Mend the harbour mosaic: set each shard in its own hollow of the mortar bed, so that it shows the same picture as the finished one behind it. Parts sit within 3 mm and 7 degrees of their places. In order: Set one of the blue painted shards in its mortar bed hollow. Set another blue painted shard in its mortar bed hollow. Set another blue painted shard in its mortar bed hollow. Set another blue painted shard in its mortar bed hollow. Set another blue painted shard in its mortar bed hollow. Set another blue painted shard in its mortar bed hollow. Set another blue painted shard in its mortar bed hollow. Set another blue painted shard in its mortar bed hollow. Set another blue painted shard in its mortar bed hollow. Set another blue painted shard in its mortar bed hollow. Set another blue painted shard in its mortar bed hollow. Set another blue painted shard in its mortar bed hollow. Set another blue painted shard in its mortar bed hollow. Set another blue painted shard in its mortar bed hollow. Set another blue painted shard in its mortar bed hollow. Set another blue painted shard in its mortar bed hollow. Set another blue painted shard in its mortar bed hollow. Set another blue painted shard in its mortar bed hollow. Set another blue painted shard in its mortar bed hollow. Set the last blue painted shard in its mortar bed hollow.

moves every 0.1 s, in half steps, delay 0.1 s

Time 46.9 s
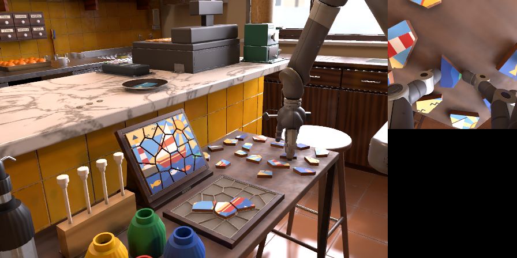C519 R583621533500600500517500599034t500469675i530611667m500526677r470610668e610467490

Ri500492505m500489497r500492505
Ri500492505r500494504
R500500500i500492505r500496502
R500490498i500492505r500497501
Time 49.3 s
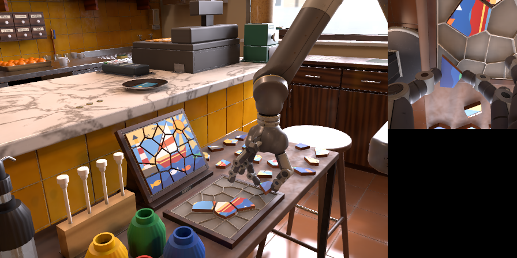C519 R545613460500600500422500562033t500470675i530595676m500527677r470598675e603464460

R501504490
hold
R500500500
hold
hold
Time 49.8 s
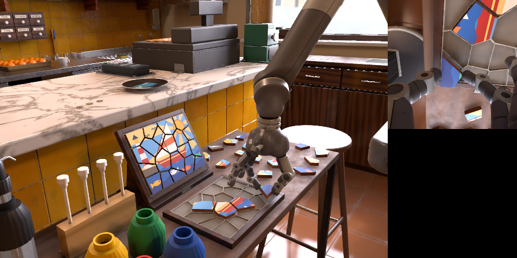C519 R545614457500600500420500561033t500470675i530595676m500527677r470598675e603464459

R500502502500498500500
R502504502500496500500
R502508500
R500510500500498500500
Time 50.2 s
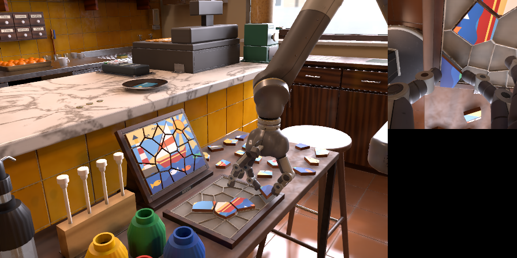C519 R545614457500600500419500559033t500470675i530595676m500527677r470598675e602464459

R500510500
R500508500
hold
R500502500t500506499m500491498r500499500
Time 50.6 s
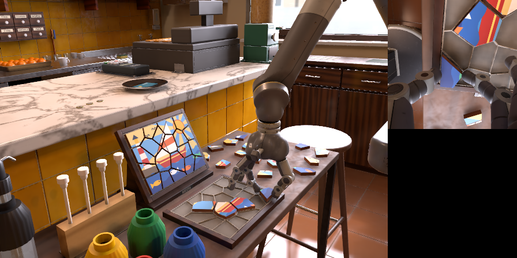C519 R545617457500600500419500559033t500470675i530595676m500527677r470598675e600465459

Rt500502499m500497499
Rt500499500m500501500r500501500
Rt500498500m500502500r500501500
Rt500497500m500503500
Rt500497500i500504498m500504500r500503498
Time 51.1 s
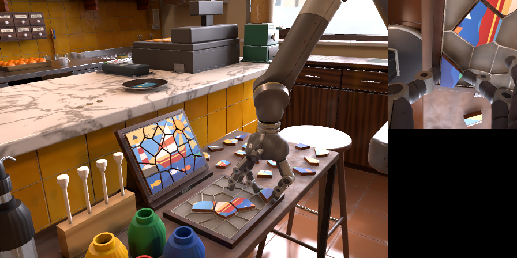C519 R545617457500600500419500559036t500468675i530595676m500528677r470598675e600466459

Rt500497500i500515492m500504500r500514492
Rt500497500i500517491m500503500r500520487
Ri500520487r500519487
Ri500516489m500502500r500513490
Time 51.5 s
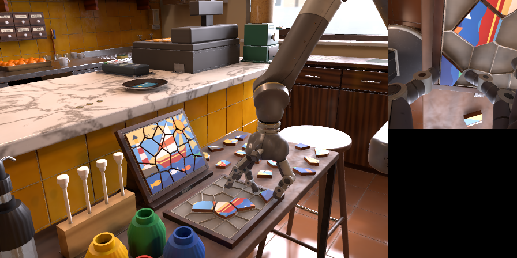C519 R545617457500600500419500559044t500465676i530609669m500533677r470613666e600466459

Ri500511491r500508493
Ri500507495
Rr500503497
Ri500502498r500505496
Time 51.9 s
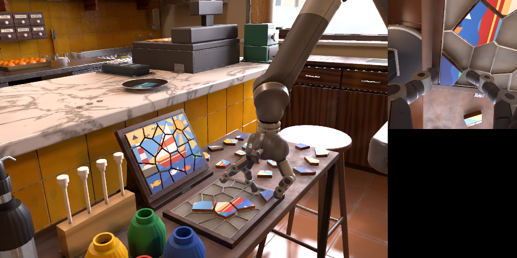C519 R545617457500600500419500559047t500464676i530623658m500534677r470621660e600466459

R500494500
R500486500r500503497
R500480502i500501499
R502478506t500495500m500505500
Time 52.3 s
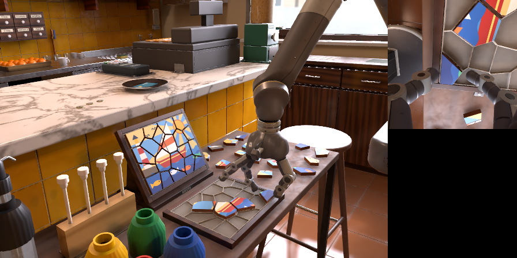C519 R545615457500600500419500559047t500464676i530624657m500534677r470625657e601465459

R498480520t500492500m500508500
R497484538500498500500
R497488562500496500500
R498492582500496500500
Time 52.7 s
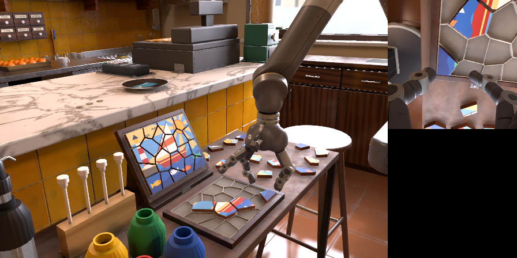C519 R545611463500600500418500558060t500458676i530624657m500541677r470625657e605463463

R500496604502494498500
R503500621502494498500
R506502631502494498500m500501501
R508500635502492500500
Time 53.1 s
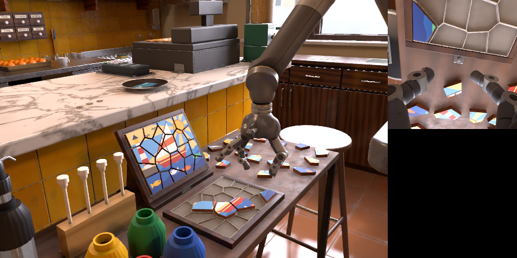C519 R545610487501600501416500554062t500456676i530624657m500542677r470625657e605464473

R508500633502492500500
R506500633502494498500
R502500633504494498500
R496500634504492500500
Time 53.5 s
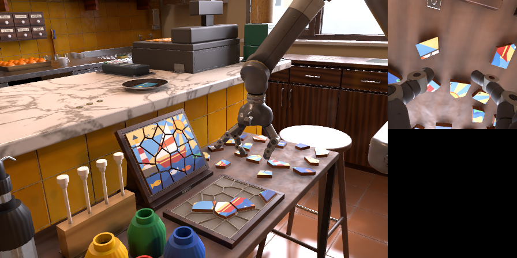C519 R547610517502600502413501549063t500456676i530624657m500543678r470625657e604469486

R490502632502492500500
R482506631502494500500
R472512626504494500500
R465516620504494500500
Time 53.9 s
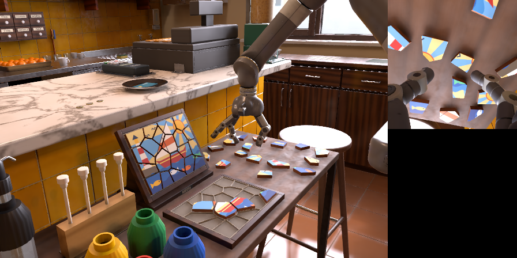C519 R544611546502600503410500544063t500456676i530624657m500543678r470625657e600478500

R460518601502494500500
R462518583502494500500
R467510560
R477504538504498500500
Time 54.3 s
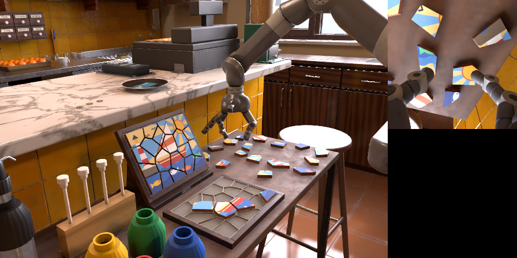C519 R536615567503600503408501540063t500456676i530624657m500543678r470625657e595491511

R486500521
R493502508
hold
hold
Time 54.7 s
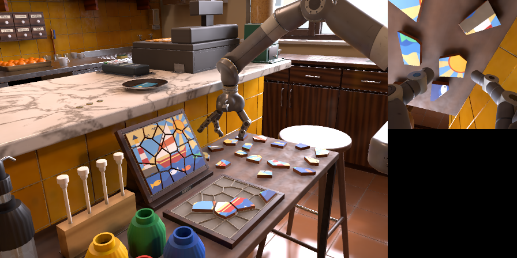C519 R534615571503600505408501539063t500456676i530624657m500543678r470625657e594493512

hold
R500504498
R500510498
R498514498500498500500
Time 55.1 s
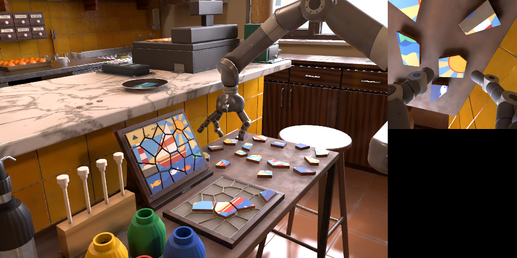C519 R534616571502600505408500539063t500456676i530624657m500543678r470625657e593493512

R498516498
R500518500
R500516500t500504501m500495500
R500512500t500502500i500499501m500496499r500499501
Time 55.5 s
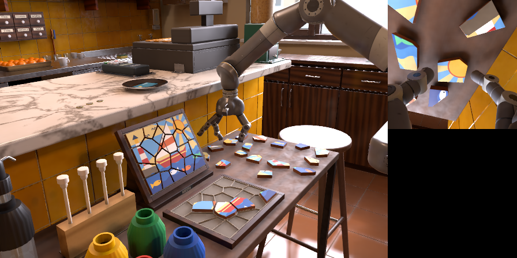C519 R534620571502600505408500539063t500456676i530624657m500543678r470625657e592495513

R500508500t500506499i500496504m500491498r500493506
Rt500501500i500500501m500498500r500500501
Rt500504500i500498502m500495500r500498502
Rt500506499i500494505m500493499r500492506
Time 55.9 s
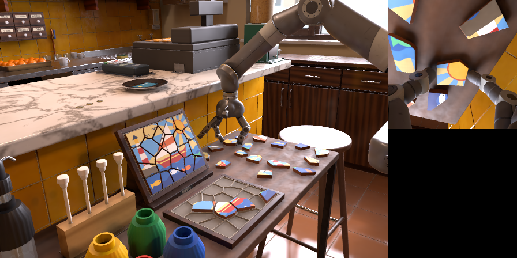C519 R533621571502600505408500539053t500460675i530623658m500536677r470621660e592496513

Rt500507499i500491508m500492499r500492506
Rt500507499i500492506m500492499r500492506
Ri500494504r500492505
Ri500495504r500492505
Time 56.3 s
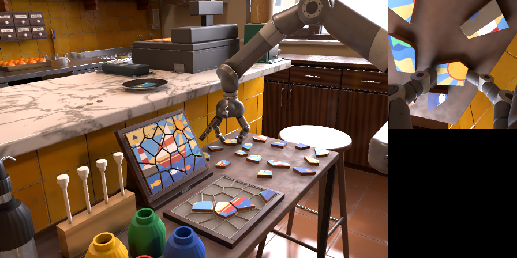C519 R534621571502600505408500539048t500462675i530614666m500534677r470615665e592496513

Rt500506499i500493504r500492505
Ri500494504r500492505
R500496500m500492498r500492505
R500484500i500495502r500492504
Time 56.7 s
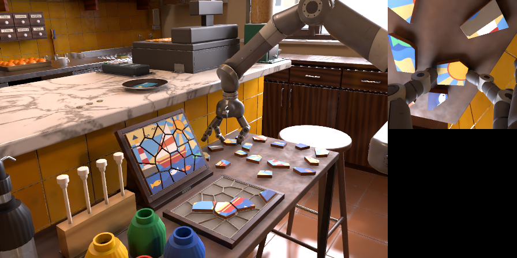C519 R534621571502600505408500539048t500463675i530606672m500534678r470604672e592496513

R502472498i500498501r500493503
R502468498500498500500i500498501r500495502
R509476493500492500500i500496502r500497502
R521490482500480500500i500496502r500498501
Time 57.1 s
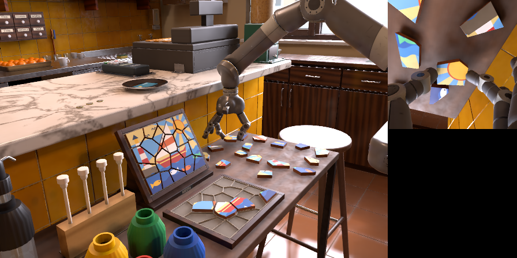C519 R534615571502600505407500537047t500463675i530602673m500534678r470596675e594492511

R535492463500464502500
R544486443500450502500i500497501
R548480421500440502500
R544476395500434500500
